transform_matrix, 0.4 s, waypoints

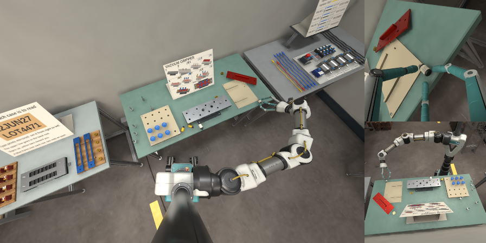R 645 -696 30, 66 32 -68, -62 -29 -73, 36, tips 0 -25 200, 21 12 200, -21 12 199. Base. Camera 99 -12 958, 36 1 -93, 1 -100 -1
matrix: 0.431 -0.616 0.660 0.645 -0.903 -0.292 0.317 -0.696 -0.003 -0.732 -0.681 0.030; gripper: 0.036; thumb: 0.000 -0.025 0.200; index: 0.021 0.012 0.200; middle: -0.021 0.012 0.199
base: 0.000 0.000 0.000

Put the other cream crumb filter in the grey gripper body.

matrix: 0.420 -0.618 0.664 0.659 -0.907 -0.287 0.307 -0.689 0.000 -0.732 -0.681 0.015; index: 0.021 0.013 0.199
base: 0.000 -0.001 0.000
